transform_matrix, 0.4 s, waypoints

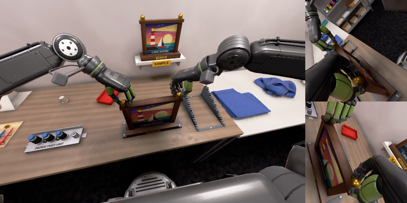R 396 -171 248, -1 0 -100, 74 68 -1, 17, tips 14 30 124, 21 61 126, 4 63 125, -12 55 122, -28 57 109. L 388 62 249, 1 -1 -100, 23 97 -1, 18, tips 15 -30 124, 21 -64 125, 4 -62 125, -13 -58 122, -27 -59 110. Base. Camera 101 -13 553, 66 -10 -74, -15 -99 0
right matrix: -0.677 0.736 -0.006 0.396 0.736 0.677 -0.002 -0.171 0.003 -0.006 -1.000 0.248; gripper: 0.017; thumb: 0.014 0.030 0.124; index: 0.021 0.061 0.126; middle: 0.004 0.063 0.125; ring: -0.012 0.055 0.122; little: -0.028 0.057 0.109
left matrix: -0.972 0.234 0.007 0.388 0.234 0.972 -0.007 0.062 -0.008 -0.005 -1.000 0.249; gripper: 0.018; thumb: 0.015 -0.030 0.124; index: 0.021 -0.064 0.125; middle: 0.004 -0.062 0.125; ring: -0.013 -0.058 0.122; little: -0.027 -0.059 0.110
base: 0.000 0.000 0.000

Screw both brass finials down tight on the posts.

right matrix: -0.039 0.999 -0.006 0.396 0.999 0.039 0.003 -0.169 0.004 -0.006 -1.000 0.248; gripper: 0.003; thumb: 0.017 0.046 0.119; index: 0.020 0.051 0.123; middle: 0.004 0.059 0.124
left matrix: -0.594 0.804 0.008 0.389 0.804 0.594 -0.005 0.061 -0.009 0.004 -1.000 0.249; gripper: 0.004; thumb: 0.015 -0.045 0.119; index: 0.020 -0.053 0.122; middle: 0.004 -0.058 0.124
